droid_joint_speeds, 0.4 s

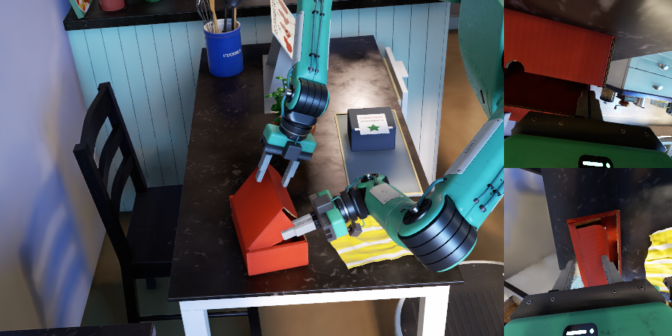R joints 107 -5 -124 88 82 -52 -3, 607 129 155, 41 8 -91, -88 -20 -42, 53. L joints 67 47 -113 119 -20 -90 117, 581 248 94, 94 21 -26, -23 97 -3, 2. Torso joints 644. Base. Camera 559 1400 1043, 6 -83 -56, -100 -2 -8

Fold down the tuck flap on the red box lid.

[-0.12, 0.04, 0.23, -0.31, 0.67, -0.35, -0.68, 0.63, 0.00, 0.00, 0.00, 0.00, 0.00, 0.00, 0.00, 1.00, 0.000, 0.000, 0.000, 0.000]
